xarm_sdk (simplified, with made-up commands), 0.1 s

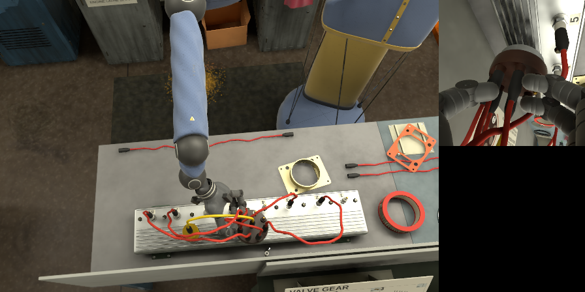R 991 -247 200, 11 55 -83, -98 -10 -19, 27, tips 0 -28 159, 15 21 160, -15 22 159. Base. Camera 1238 -183 1350, -38 -17 -91, -34 94 -3
arm.set_servo_cartesian([990.7, -247.1, 199.9, -167.0, 32.0, -77.4])
arm.set_gripper_position(150)
arm.move_thumb(0.0, -27.7, 158.8)
arm.move_index(15.2, 21.4, 159.9)
arm.move_middle(-15.2, 21.8, 158.8)
base.move(0.0, 0.0, 0.0)

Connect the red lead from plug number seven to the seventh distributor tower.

arm.set_servo_cartesian([990.1, -248.4, 204.8, -166.9, 32.0, -77.3])
arm.set_gripper_position(136)
arm.move_thumb(0.0, -24.4, 158.8)
arm.move_index(15.2, 21.4, 160.1)
arm.move_middle(-15.2, 22.8, 160.1)
base.move(-0.1, -0.1, 0.0)
